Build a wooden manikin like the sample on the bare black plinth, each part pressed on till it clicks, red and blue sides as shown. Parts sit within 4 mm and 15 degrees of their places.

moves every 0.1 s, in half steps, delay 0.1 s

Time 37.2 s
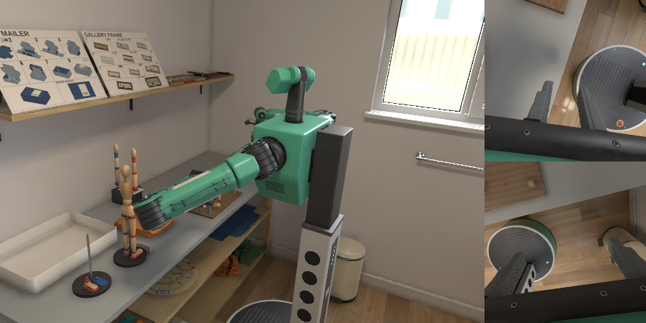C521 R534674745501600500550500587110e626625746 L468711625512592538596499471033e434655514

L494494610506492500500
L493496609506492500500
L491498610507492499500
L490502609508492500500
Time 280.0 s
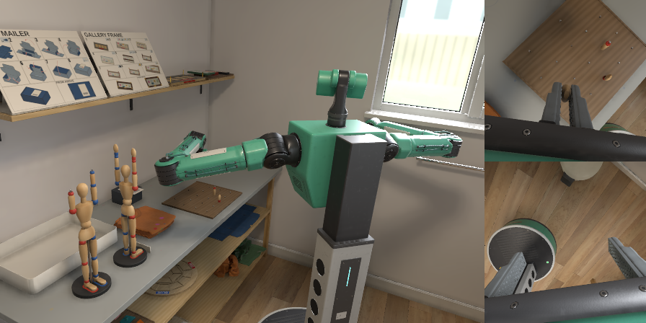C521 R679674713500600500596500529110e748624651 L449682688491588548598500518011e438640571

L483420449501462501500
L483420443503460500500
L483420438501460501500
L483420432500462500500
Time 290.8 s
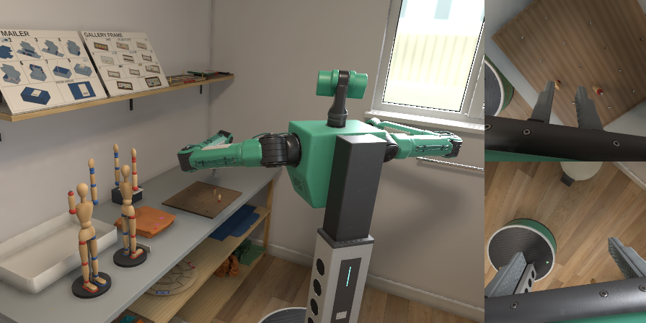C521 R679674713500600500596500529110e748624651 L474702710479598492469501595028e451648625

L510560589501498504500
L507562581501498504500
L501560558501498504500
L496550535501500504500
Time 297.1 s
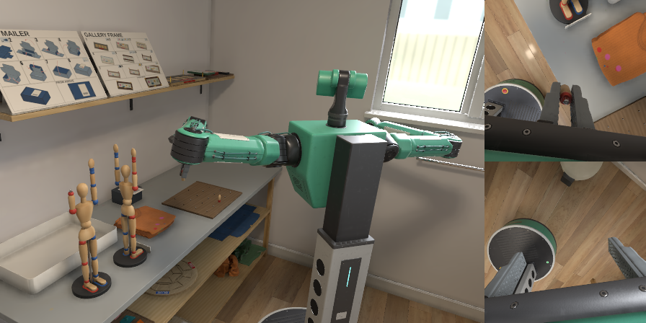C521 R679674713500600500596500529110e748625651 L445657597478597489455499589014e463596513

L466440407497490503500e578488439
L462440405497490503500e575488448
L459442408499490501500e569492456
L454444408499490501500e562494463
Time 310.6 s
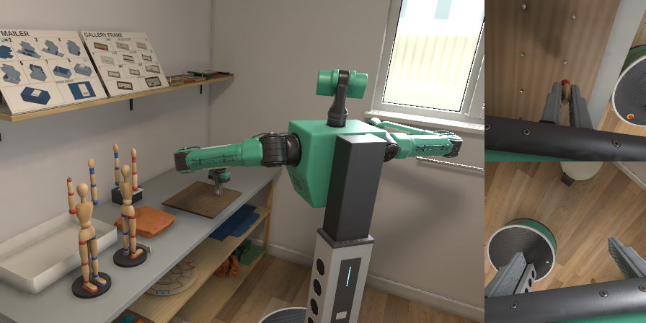C521 R679674713500600500596500529110e748624651 L479722701499600500590501457011e446646617

L476438400
L476438400
L476442400
L475444398497500500500
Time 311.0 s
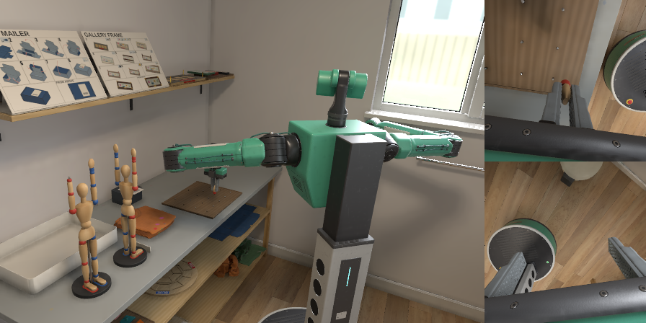C521 R679674713500600500596500529110e748624651 L475709681499600500590501456011e438638597

L475446395
L473446394497502500500
L473448394
L473448397
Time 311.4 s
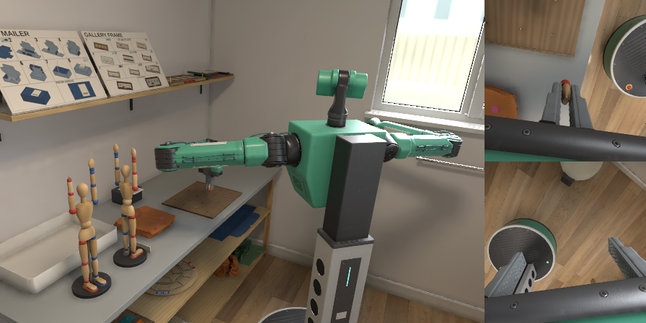C521 R679674713500600500596500529110e748624651 L469698660499600499589500455011e435629575

L473448397497502500500
L472448395
L472448395499502501500e534456384
L472450395499502501500e546460384
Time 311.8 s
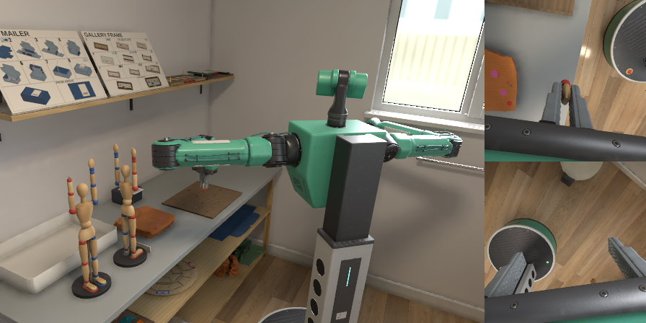C521 R679674713500600500596500529110e748624651 L464687638499600498589500454011e439617551

L471450397e556458388
L471450397497502500500e563456393
L471450397497504500500e572462394
L469450398e580468401
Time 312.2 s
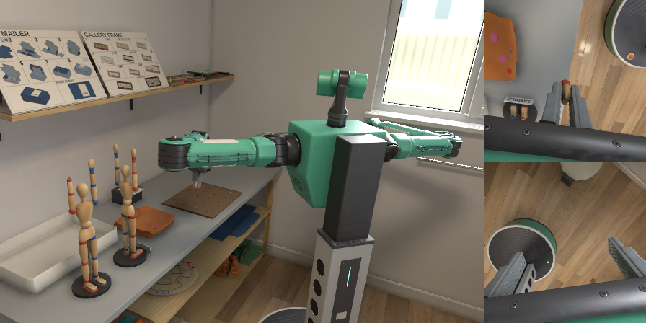C521 R679674713500600500596500529110e748625651 L458676616498600497588500453011e451608526

L466450395499502501500e588474404
L465448397499504501500e591476413
L466450398e589484425
L465450399497504500500e585490435
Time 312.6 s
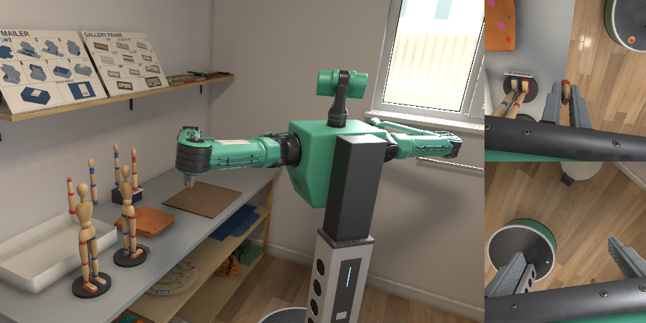C521 R679674713500600500596500529110e748625651 L451666595498600497587500450011e469602506

L462450399499506501500e584492445
L459448402499506501500e575494456
L458448404500506500500e567496465
L455448407500508500500e555498473
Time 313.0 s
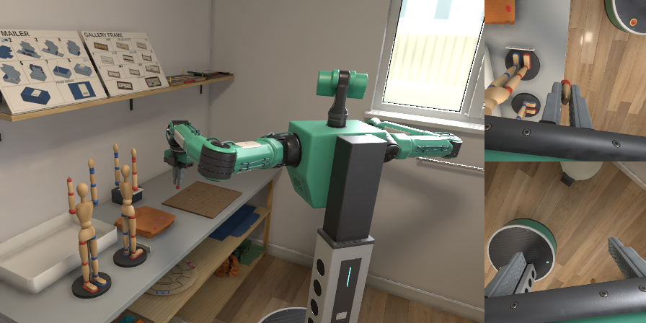C521 R679674713500600500596500529110e748625651 L444655574498600497585500447011e487601493

L451448405500508500500e545496480
L445448408499508499500e531496486
L439446414499510499500e514494494
L434448422500510500500e499496501
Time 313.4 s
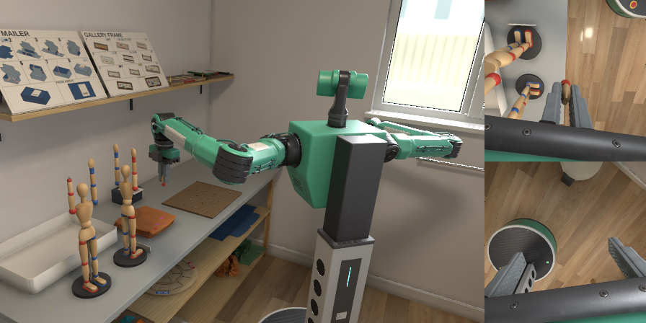C521 R679674713500600500596500529110e748625651 L434644554498600498582500442011e497600489

L427448426500510500500
L421450435500508500500
L414450439501506499500
L407450446
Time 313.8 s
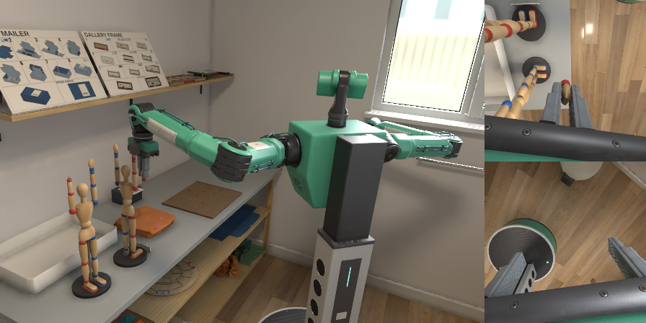C521 R679674713500600500596500529110e748625651 L421635540499600499578500437011e495598490

L403454453500500500500
L401458457500496500500
L398460457500492500500e431460558
L397464459497488500500e429450570
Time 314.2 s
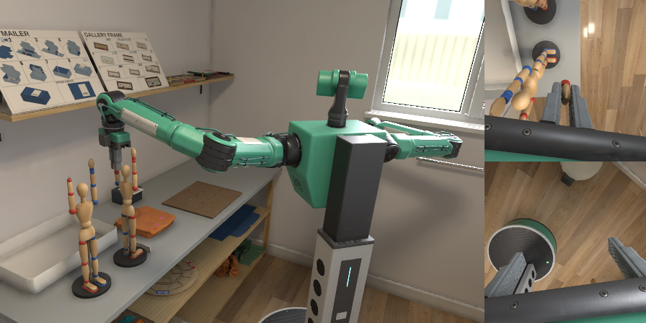C521 R679674713500600500596500529110e748625651 L399623528500600501577500436011e482594498

L395468460499486501500e422464580
L401482466499486501500e416486586
L412498469499486501500e419500586
L438520477497488503500
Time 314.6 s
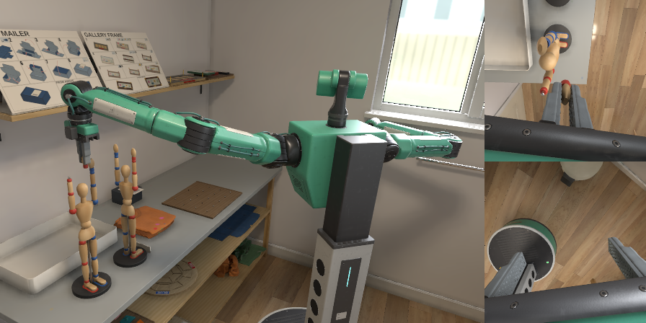C521 R679674713500600500596500529110e748625651 L378616519501600502582500443011e466587514

L460530486497492503500
L484522493
L497508497
hold
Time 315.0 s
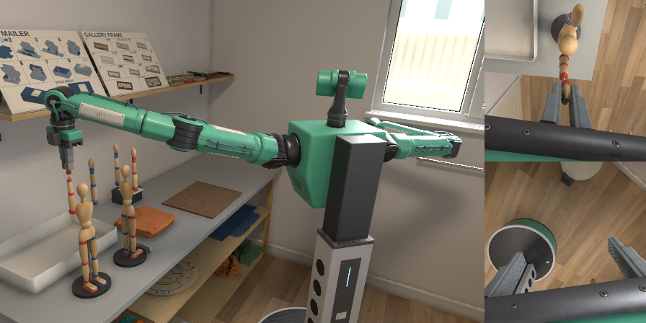C521 R679674713501600500596500529110e748625651 L368621516500600501585500448011e458589523

hold
hold
hold
hold
hold
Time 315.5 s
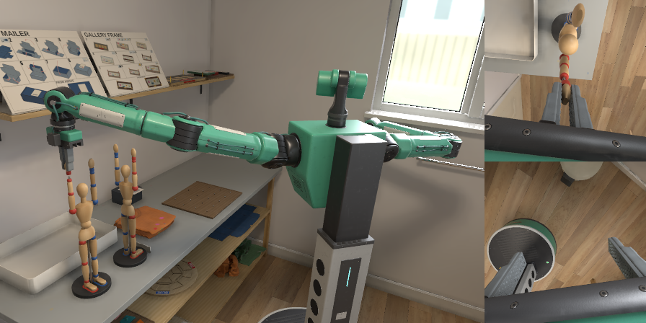C521 R679674713501600500596500529110e748625651 L368621516500600501585500448011e458589523

hold
L503502500500498500500
L501506501
L501506501
L501506499
L503506497
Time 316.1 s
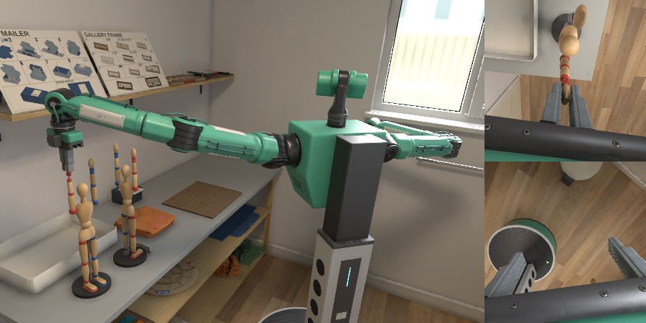C521 R679674713501600500596500529110e748625651 L368623517500600500586500449011e458590523

L503508500
L503510500
L503514497
L503518497
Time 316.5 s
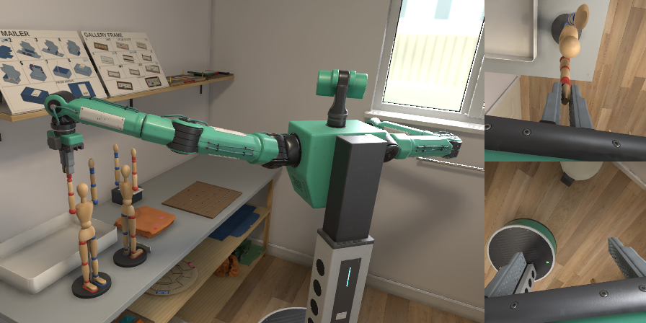C521 R679674713501600500596500529110e748625651 L368624517500600500586500449011e458591522

L503524500
L500524500
L497520500
L496506501
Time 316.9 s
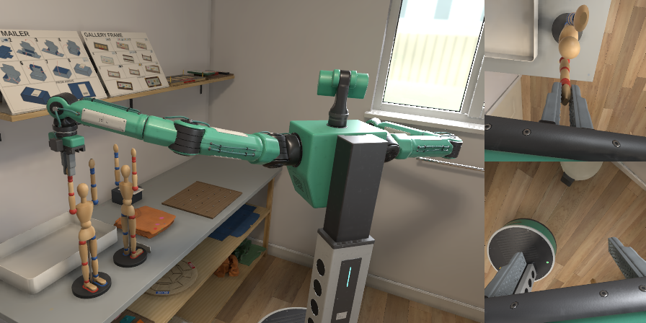C521 R680674713500600500596500529110e748625651 L369626516499600501586501449011e459592520

L497492500
L500490497
L503490497
hold
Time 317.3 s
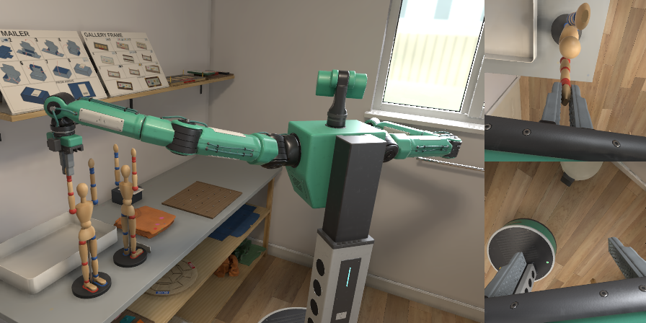C521 R679673713501600500596499529110e748625651 L368626517501600501586500449011e458592522

hold
hold
L503494497
L504496499500500500510
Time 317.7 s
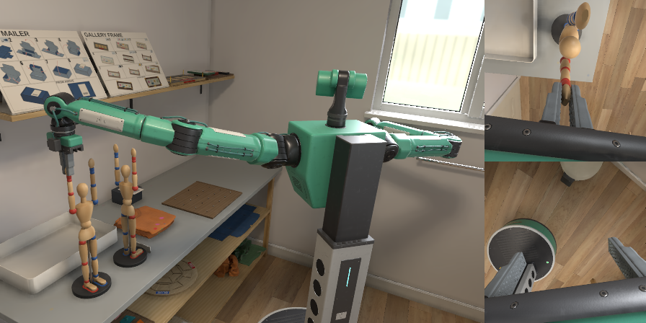C521 R679673713501600500596499529110e748625651 L368626517500600501586500449011e458592521

L504498499
hold
hold
L501496499
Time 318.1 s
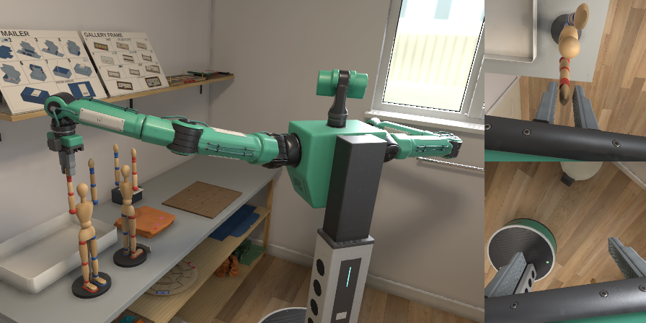C521 R679674713500600500596500529110e748625651 L368625517500600501586500449021e458592522

L501478499
L504454499
L506434500
L511422503500498500500
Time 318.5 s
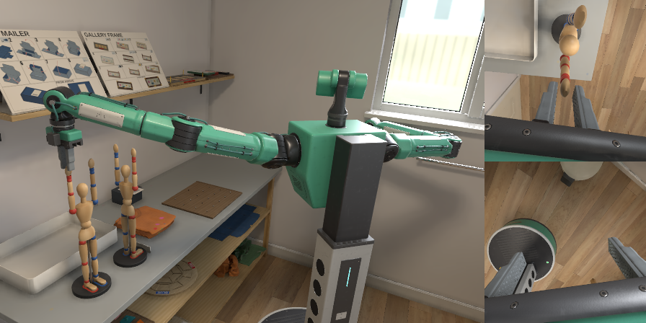C521 R679674713501600500596500529110e748625651 L368619517500600501586500449021e457590524

L531424511500494500500e520456500
L551432520500494500540e545458466
L568444514500500500540e564458448
L571458506501506501540e567456448
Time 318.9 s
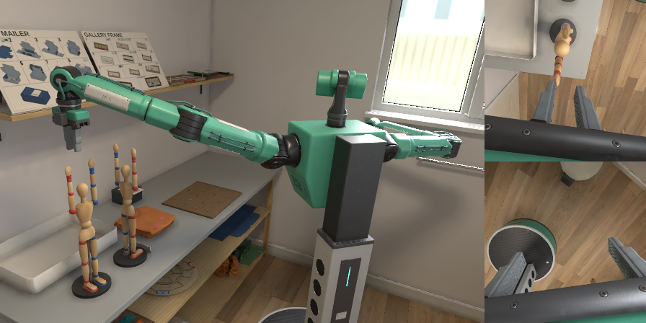C521 R679674713501600500596500529110e748625651 L375605520500600500587500451036e460581524

L548476500503504500540e545470469
L517492500501502499540
L501502501501500499525
L497502500500500500500
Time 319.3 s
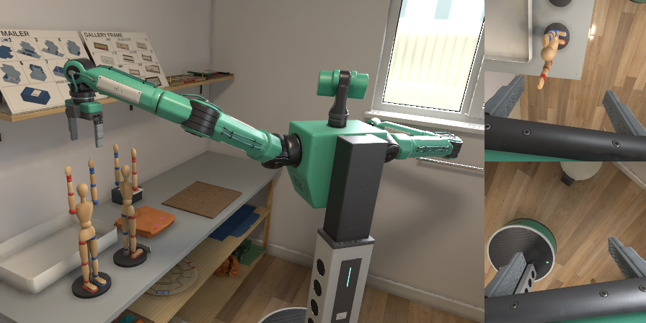C521 R680674713500600500596500529110e748625651 L383600521500600500586500449110e470575517

hold
L504498496
hold
hold
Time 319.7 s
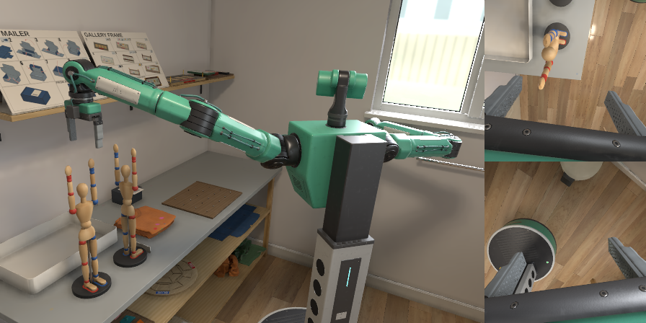C521 R679674713501600500596500529110e748625651 L382601521500600500586500449110e470575517

L501498499
hold
hold
hold
hold
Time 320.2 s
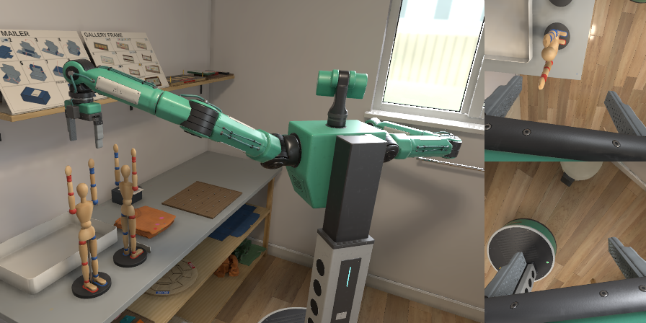C521 R679674713501600500596500529110e748625651 L382601521500600501586500449110e470575517

hold
hold
hold
hold
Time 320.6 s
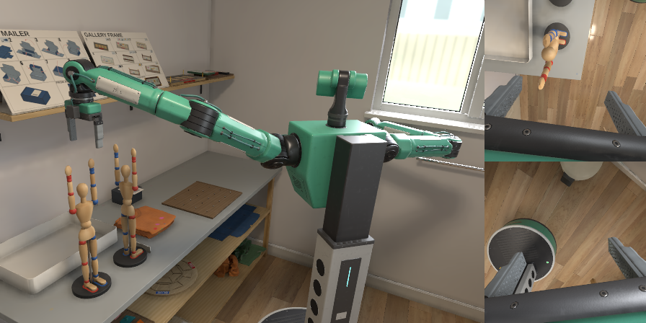C521 R679674713501600500596500529110e748625651 L383601521500600501586500449110e470575517

hold
hold
hold
hold
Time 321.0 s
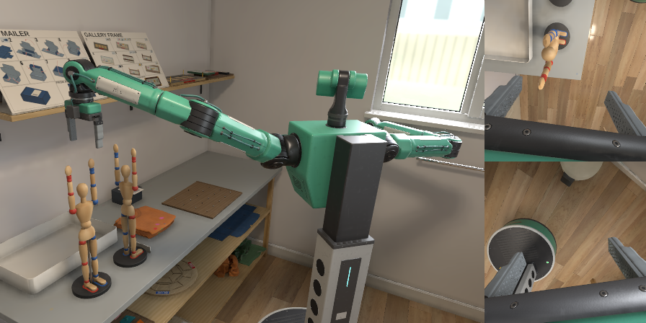C521 R679674713501600500596500529110e748625651 L382601521500600501586500449110e470575517

done
